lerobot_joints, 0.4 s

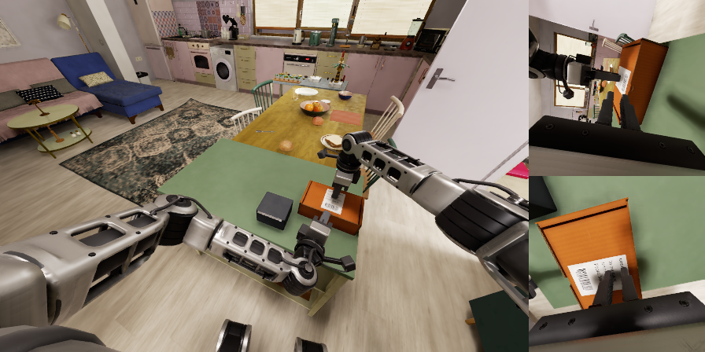R joints 68 14 -71 46 65 -84 -46, 582 -154 77, 0 0 -100, 96 -27 0, 15. L joints 53 7 -109 93 -32 -74 15, 450 -104 103, 91 -35 -21, -19 7 -98, 13. Torso joints 326. Base. Camera 120 16 552, 72 14 -68, 19 -98 0
{"right_j1.pos": 67.7, "right_j2.pos": 14.2, "right_j3.pos": -70.5, "right_j4.pos": 45.6, "right_j5.pos": 65.3, "right_j6.pos": -84.3, "right_j7.pos": -45.6, "right_grip.pos": 14, "left_j1.pos": 53.1, "left_j2.pos": 7.1, "left_j3.pos": -108.5, "left_j4.pos": 92.9, "left_j5.pos": -31.6, "left_j6.pos": -74.3, "left_j7.pos": 14.6, "left_grip.pos": 12, "t1.pos": 326.0, "forward.pos": 0.0, "left.pos": 0.0, "turn_left.pos": 0.0}

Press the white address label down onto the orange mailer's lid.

{"right_j1.pos": 67.6, "right_j2.pos": 13.8, "right_j3.pos": -70.6, "right_j4.pos": 44.6, "right_j5.pos": 65.3, "right_j6.pos": -83.9, "right_j7.pos": -46.0, "right_grip.pos": 14, "left_j1.pos": 53.2, "left_j2.pos": 7.6, "left_j3.pos": -108.6, "left_j4.pos": 93.7, "left_j5.pos": -31.8, "left_j6.pos": -74.2, "left_j7.pos": 14.4, "left_grip.pos": 12, "t1.pos": 325.7, "forward.pos": 0.2, "left.pos": -0.1, "turn_left.pos": 0.0}
